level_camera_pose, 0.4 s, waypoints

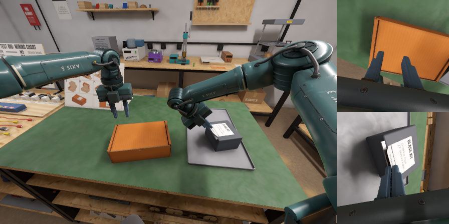R 173 362 406, 69 71 12, 70 -70 12, 0. L -188 299 409, 0 100 -1, 99 0 15, 34. Base. Camera 471, 0 58 82, 100 0 0
R543591352569571512570430512000 L453575352500600499599500515034 B500500500

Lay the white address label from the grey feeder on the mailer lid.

R542581352568572512571431513000
